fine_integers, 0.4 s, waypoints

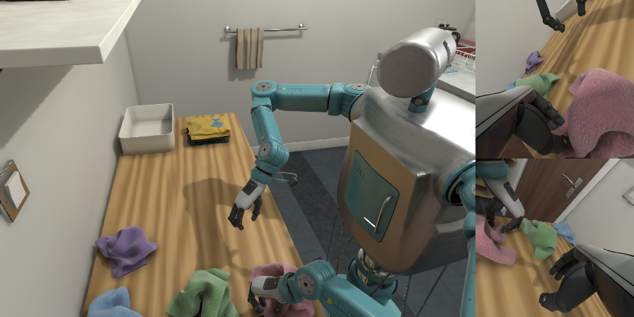R 471 -71 113, 0 0 -100, 91 42 0, 37, tips 15 21 124, 21 73 125, 4 73 126. L 473 143 20, 0 0 -100, -82 57 0, 20, tips 14 -18 125, 21 -53 126, 4 -53 126. Base. Camera 637 539 772, -18 -81 -56, -98 21 0
47139,-7097,11304,16853,26506,6,3685,1521,2077,12427,2075,7272,12542,410,7251,12557,47327,14302,1998,14571,-27819,-57,2000,1441,-1799,12478,2135,-5257,12620,401,-5341,12555,0,0,0

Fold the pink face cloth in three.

47177,-7091,11281,16856,26509,0,3702,1524,2065,12425,2075,7281,12540,407,7208,12560,47339,14353,1679,14582,-27832,3,0,1640,-3897,12079,2034,-3832,12099,398,-4613,12271,-1,3,0
